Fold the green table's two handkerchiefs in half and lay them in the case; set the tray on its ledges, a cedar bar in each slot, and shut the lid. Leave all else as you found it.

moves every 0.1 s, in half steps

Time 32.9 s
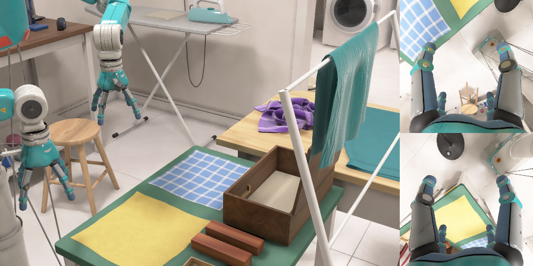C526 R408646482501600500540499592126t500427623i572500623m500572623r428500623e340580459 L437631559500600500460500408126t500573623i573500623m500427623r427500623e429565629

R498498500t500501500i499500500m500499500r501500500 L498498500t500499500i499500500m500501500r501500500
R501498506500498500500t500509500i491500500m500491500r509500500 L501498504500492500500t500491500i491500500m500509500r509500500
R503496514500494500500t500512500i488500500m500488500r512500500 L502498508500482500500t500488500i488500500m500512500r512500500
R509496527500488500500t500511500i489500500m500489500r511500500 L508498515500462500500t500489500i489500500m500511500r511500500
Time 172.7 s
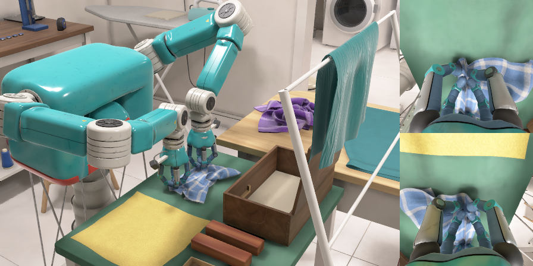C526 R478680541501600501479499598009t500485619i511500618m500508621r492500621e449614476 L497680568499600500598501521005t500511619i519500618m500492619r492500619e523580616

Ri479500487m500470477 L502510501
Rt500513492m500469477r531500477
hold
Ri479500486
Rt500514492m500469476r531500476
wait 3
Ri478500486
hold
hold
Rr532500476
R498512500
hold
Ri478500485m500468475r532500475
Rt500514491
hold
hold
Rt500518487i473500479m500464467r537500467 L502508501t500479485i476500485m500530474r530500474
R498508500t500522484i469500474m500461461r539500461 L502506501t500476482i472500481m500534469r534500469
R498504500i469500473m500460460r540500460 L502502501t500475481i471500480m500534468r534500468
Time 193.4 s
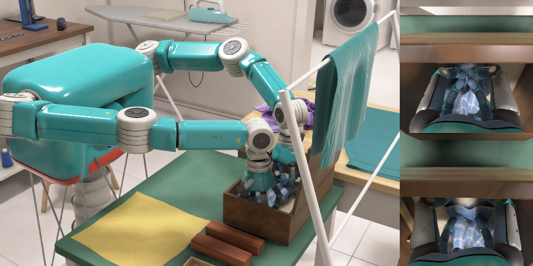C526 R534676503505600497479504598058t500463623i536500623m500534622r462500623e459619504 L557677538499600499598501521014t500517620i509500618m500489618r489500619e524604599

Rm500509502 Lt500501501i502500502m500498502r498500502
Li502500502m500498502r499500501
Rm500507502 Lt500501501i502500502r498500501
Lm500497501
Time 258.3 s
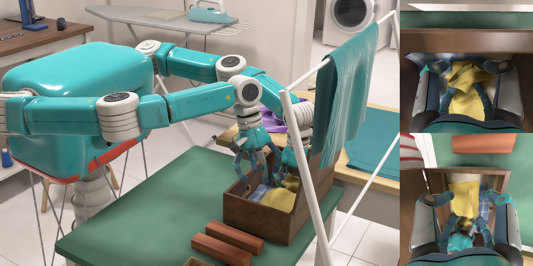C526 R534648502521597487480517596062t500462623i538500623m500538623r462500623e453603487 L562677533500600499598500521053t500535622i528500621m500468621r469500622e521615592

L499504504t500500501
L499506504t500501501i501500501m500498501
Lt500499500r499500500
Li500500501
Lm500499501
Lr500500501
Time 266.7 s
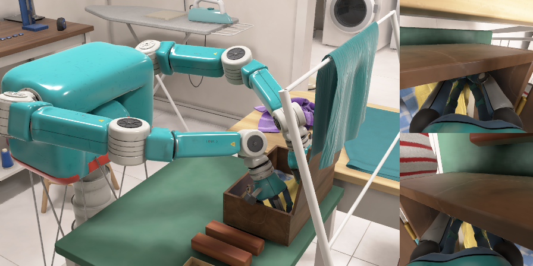C526 R548676492540588473486535593000t500496624i507500622m500504624r493500625e456621492 L575677531536593487591468525000t500505624i506500624m500494623r494500623e526611601

Lt500482488
hold
hold
R497498497 L498496500
R495494497 L499490502
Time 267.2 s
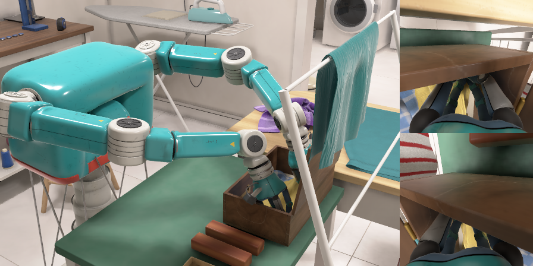C526 R548676492540588473486535593000t500496624i507500622m500505624r493500625e456621492 L575677531536593488591468525000t500505623i506500624m500494623r494500623e526611601

R494482499 L495480503
R491470506 L491468504
R486456512 L483456508
R479448515 L478448512
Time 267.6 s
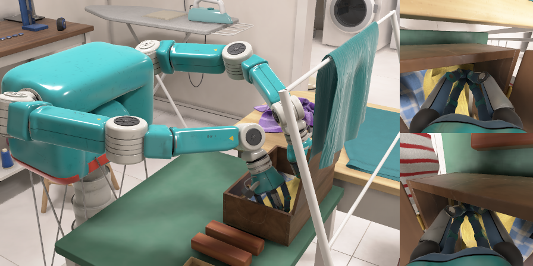C526 R546671492540588473486535593000t500496624i507500623m500505624r493500625e455617489 L574671532536593487591468525000t500505623i506500624m500494623r494500623e526607603

R474440519501500504500 L471442517499500502500
R466436523503500505500 L462436522497502503500t500488492i481500488m500517489r517500489
R459436526506500509500t500513492i484500490m500482488r521500487 L455434527495502505500t500495497i492500496m500506496r506500496
R455434525509500510500t500505497i495500498m500492496r510500495 L452434530494502508500t500496497i493500496m500505497r505500497
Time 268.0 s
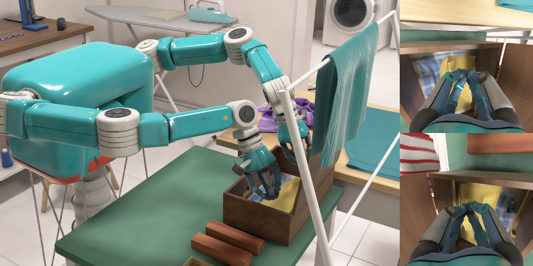C526 R539658497536590475485532593000t500496624i507500623m500505624r493500625e452610483 L566658536534593485592471525000t500506624i506500624m500494623r493500624e528597613

R457440525509500510500t500504497i496500498m500493496r508500496 L454440530494502508500i493500496
R462450522509500510500m500493496e491470488 L459450526495504505500i493500496
R473464515506500509500r509500495e492476494 L470464520497502505500t500495497
R482476509503500505500e495482495 L481476513m500506497r506500497
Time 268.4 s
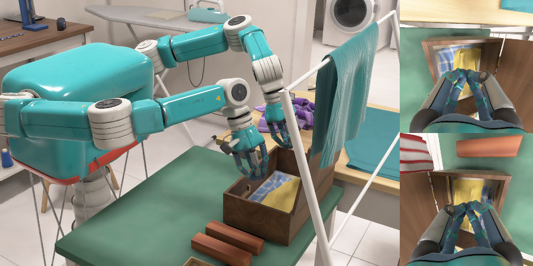C526 R531648501530593480482526595000t500495624i509500623m500506624r492500625e450603480 L557648542529594481594475524000t500507623i507500624m500493624r492500624e529591622

R491484504e498494499 L491484506499500502500i493500496
Ri495500497m500493496
Rt500505497r509500495 Lt500496498
hold
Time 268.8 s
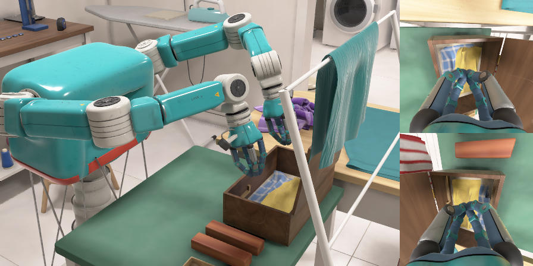C526 R530646502529594481482525595000t500495624i509500623m500506624r492500625e450602480 L556646542528594480594477524000t500507623i507500624m500493624r492500624e528590623

R499498502 L498498500m500505497
Rr508500496 Li494500497
L498498500t500496497
R499498502
L498498500r505500497
Rt500504497
hold
Rm500494496
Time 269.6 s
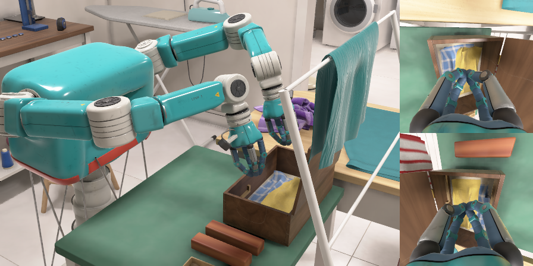C526 R530646502529594481482525595000t500494623i509500623m500506624r492500625e450602480 L556646542528594480594477524001t500507623i507500624m500493623r492500623e528590623

R495496495t500502498i497500498m500496497r505500497 L497494503t500499499i497500498m500503498r503500498
R486496483t500493500i506500500m500506499r495500499 L494490508t500509500i508500500m500492500r492500500
R473498463t500483500i515500500m500517499r484500499 L491480515t500520500i520500500m500480500r481500500
R460496444500500498500t500480500i517500501m500520500r481500499 L487470524t500522500i523500500m500478500r478500500
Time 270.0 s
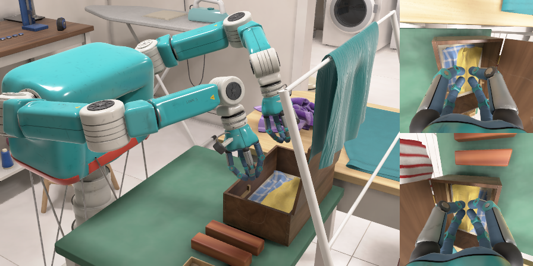C526 R526646497529594481482525595016t500484623i516500623m500514623r485500624e447603476 L555644544528594480594477524023t500519623i517500624m500483623r483500623e528589625

R447496426499498496500r485500500 L484462529
R437498410t500493500i507500501r492500500e431496418 L483460531t500507500i510500500r491500500
R436502405500498498500t500499500i502500500m500503500 L484468527500502500500
R442506405 L488476519i501500499m500499500
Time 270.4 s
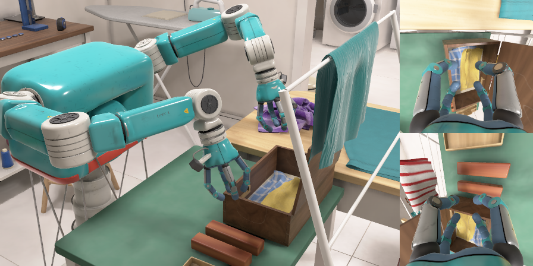C526 R514647477532593481481526595038t500474623i525500624m500526623r474500624e433602459 L552637550528594480594476524047t500530623i530500624m500470623r470500623e527585632

R451516409500498500500r501500500 L495486512t500499500i499500499
R460520411
R465524414 Lm500501500r501500500
R467526415
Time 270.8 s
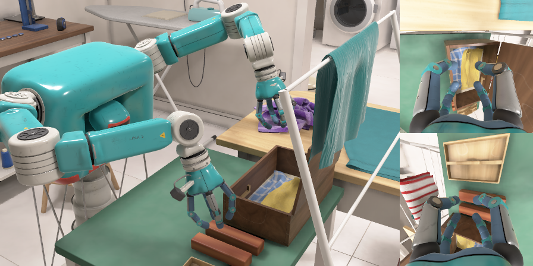C526 R505652458532593481481526595037t500474623i525500623m500526623r475500624e420606449 L552636551528594480594477523045t500529623i530500623m500470623r471500623e527584633

R470526421t500501500i499500500m500499500 Lt500499500i499500500
R475524432
R481518447
R487510464e484498494
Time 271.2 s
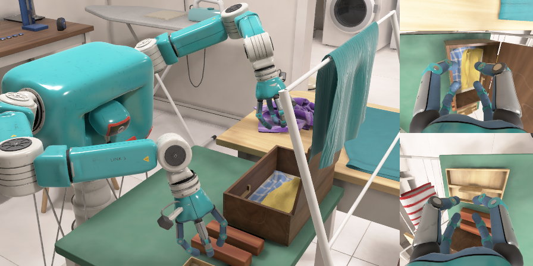C526 R501657444532593481481526595036t500475623i524500623m500525623r475500624e412609445 L552636551528594480594477523044t500529623i529500623m500471623r471500623e527584633

R493502479e489496497
R496498493
hold
hold
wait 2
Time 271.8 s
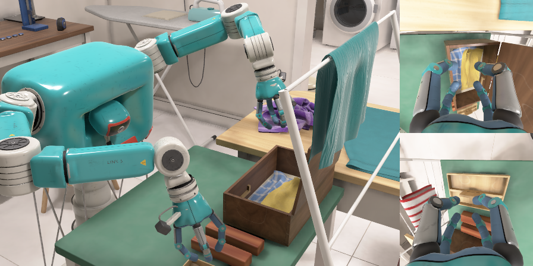C526 R500658442532593481481526595036t500475623i524500623m500525623r475500624e411609445 L552636551528594480594477523044t500529623i529500623m500471623r471500623e527584633

R500504502
R504514499
R508524498498498500500
R510532498
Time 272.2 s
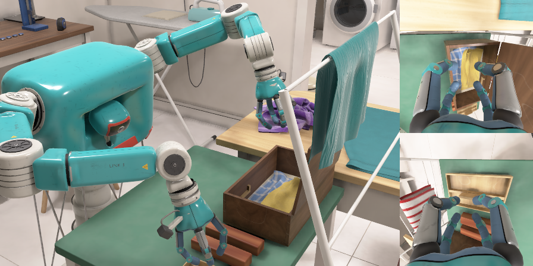C526 R501661442532593481480526594036t500475623i524500623m500525623r475500624e412611445 L552636551528594480594477523044t500529623i529500623m500471623r471500623e527584633

R507538496500498500500
R505540497500498498500
R502536500
R500528500
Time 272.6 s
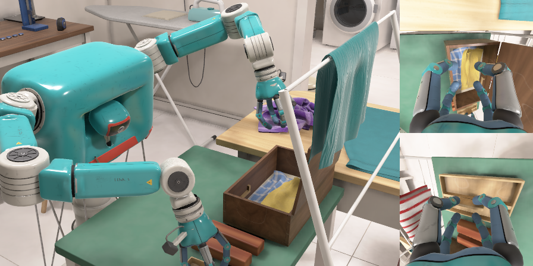C526 R503669441533593481479527594036t500475623i524500623m500525623r475500624e413615445 L552636551528594480594477523044t500529623i529500623m500471623r471500623e527584633

R498518500500500500500
R498510500
hold
hold
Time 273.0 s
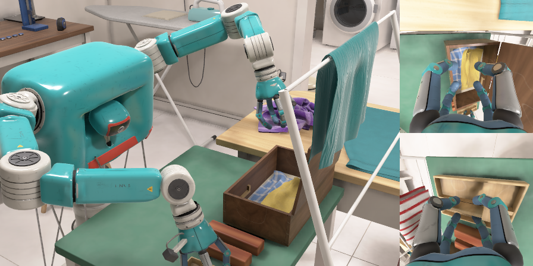C526 R503673441533593481479527594036t500475623i524500623m500525623r475500624e413617445 L552636551528594480594477523044t500529623i529500623m500471623r471500623e527584633

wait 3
R500496500
hold
R498496500
hold
R498496500
Rt500503500i495500500m500496500r506500499
Rt500504500m500495500
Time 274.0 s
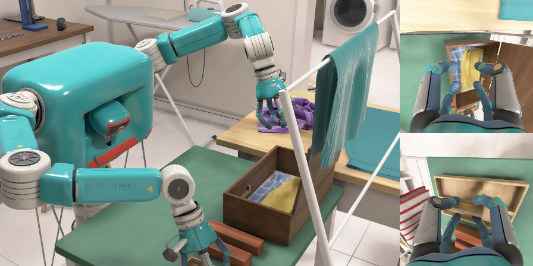C526 R503673441533593481479527594035t500475623i524500623m500525623r475500624e413617445 L552636551528594480594477523044t500529623i529500623m500471623r471500623e527584633

Ri494500500m500495500r506500500
Rt500504501i494500500m500495500r505500500
Rt500504501i494500500m500495500r505500500
Rt500505500i494500500m500495500r506500500
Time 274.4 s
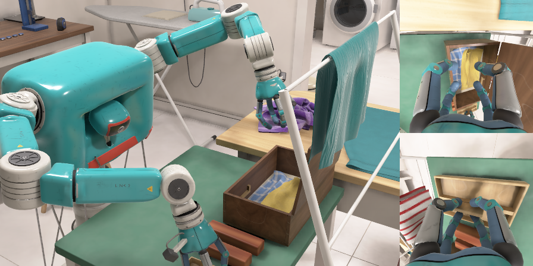C526 R503673441533593481479527594024t500481624i517500624m500518623r482500623e413617445 L552636551528594480594477523044t500529623i529500623m500471623r471500623e527584633

Rt500506500i494500500m500495500r505500500
Rt500506500i499500500m500495500r505500500
Rt500505500i500500499m500495500r506500500
Rt500503499i498500499m500498499r502500499
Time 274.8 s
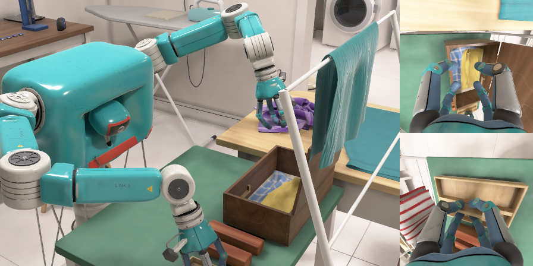C526 R503673441533593481479527594014t500487624i514500624m500514624r487500624e413617445 L552636551528594480594477523044t500529623i529500623m500471623r471500623e527584633

Rt500509495i484500492m500487493r513500493
Rt500516490i473500484m500477485r523500484
Rt500521485i468500477m500471478r530500477
Ri470500478
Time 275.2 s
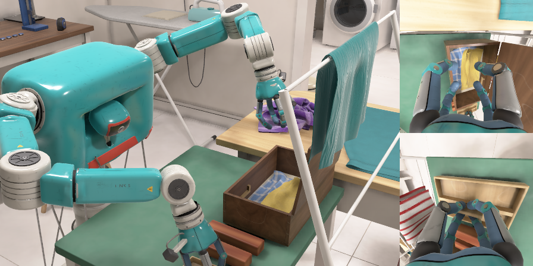C526 R503673441533593481479527594009t500489622i511500623m500512622r489500623e413617445 L552636551528594480594477523044t500529623i529500623m500471623r471500623e527584633

Rt500519487i471500478
R498490500
R499482502
R501468506
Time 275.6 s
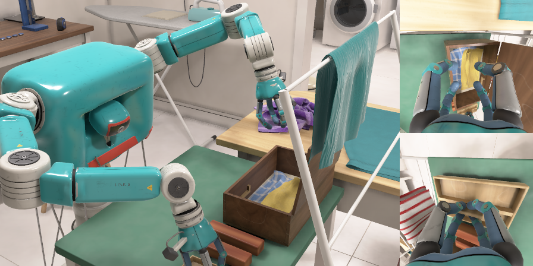C526 R503671441533593481479527594008t500490622i511500622m500511622r489500622e413616445 L552636551528594480594477523044t500529623i529500623m500471623r471500623e527584633

R505454511
R507434519500502500500
R511422528500504500500
R518418541500504500500e529460516
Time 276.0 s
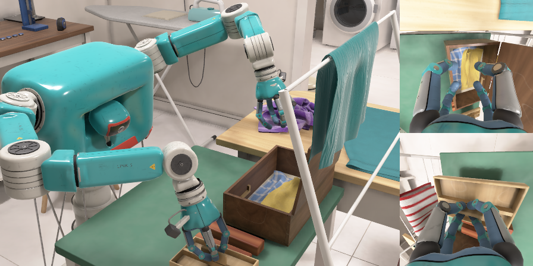C526 R505659444532593480480527594008t500490622i511500622m500511622r489500622e415611446 L552636551528594480594477523044t500529623i529500623m500471623r471500623e527584633

R525422554500504500500e536458522
R534436562
R540454571500502500500
R546470579
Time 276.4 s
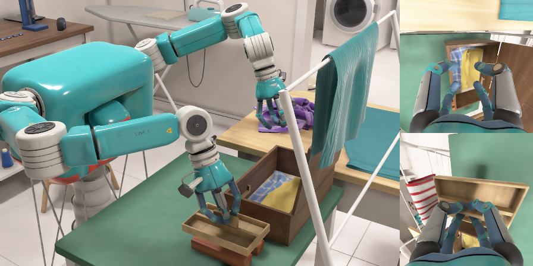C526 R512646458532593480482527595008t500490622i511500622m500511622r489500622e424604452 L552636551528594480594477523044t500529623i529500623m500471623r471500623e527584633

R552480586
R554488588
R554492586
R551496582e558494562
